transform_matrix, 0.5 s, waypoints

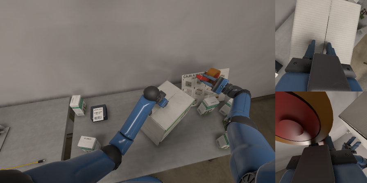R 671 -412 398, 60 80 2, -47 37 -80, 26. L 543 -150 321, 37 -38 -85, -72 -69 0, 40. Base. Head 0 52. Camera 105 0 975, 62 0 -78, 0 -100 0
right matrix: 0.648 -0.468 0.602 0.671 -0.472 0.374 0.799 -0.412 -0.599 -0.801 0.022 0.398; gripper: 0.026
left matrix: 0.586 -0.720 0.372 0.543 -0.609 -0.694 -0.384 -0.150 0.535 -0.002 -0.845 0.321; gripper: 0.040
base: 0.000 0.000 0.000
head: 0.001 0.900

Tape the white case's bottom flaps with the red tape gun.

right matrix: 0.367 -0.683 0.631 0.712 0.101 0.704 0.703 -0.346 -0.925 -0.194 0.327 0.434; gripper: 0.000
left matrix: 0.590 -0.720 0.365 0.544 -0.609 -0.694 -0.384 -0.150 0.530 0.004 -0.848 0.317
